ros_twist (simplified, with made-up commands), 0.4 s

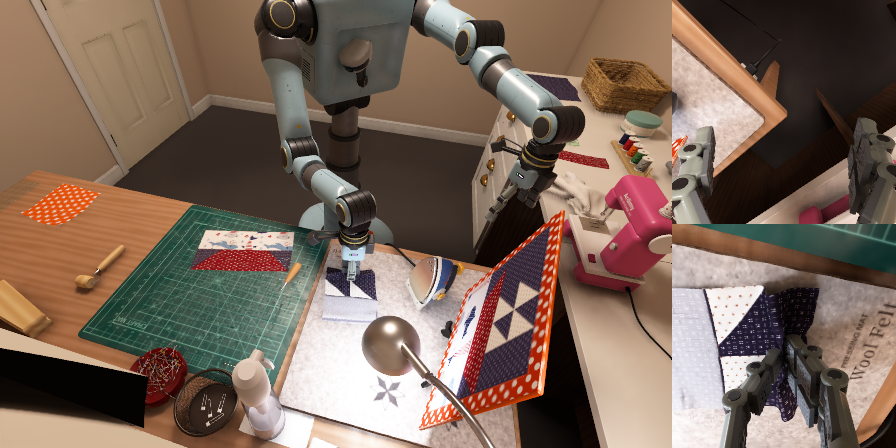R 548 -303 22, 0 0 -100, -86 51 0, 2. L 659 65 172, -3 0 -100, 0 100 0, 104. Camera 958 -592 704, -61 36 -71, 49 87 2

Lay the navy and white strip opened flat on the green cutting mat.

right_twist: {linear: {x: 0.004, y: -0.001, z: 0.015}, angular: {x: -0.01, y: -0.03, z: 0.00}}
right_gripper: {position: 0.000}
left_twist: {linear: {x: 0.000, y: 0.000, z: 0.000}, angular: {x: 0.00, y: 0.00, z: 0.00}}
left_gripper: {position: 0.104}
